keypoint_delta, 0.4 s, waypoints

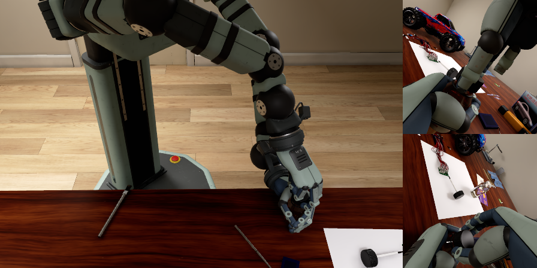R 195 574 480, -1 100 -1, 52 0 -86, 25, tips 14 19 104, 20 57 105, 5 57 105, -8 34 49. L 183 617 442, -32 10 -94, -95 1 33, 0, tips 14 -37 97, 17 -41 103, 4 -34 98, -10 -37 100. Camera 659, 0 65 76, 100 1 0

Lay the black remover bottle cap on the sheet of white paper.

R498497499494501470507501532t500516496i499493498m500494498r500500500 L501498500498504501498504500t505477487i498523486m500501500r501503498
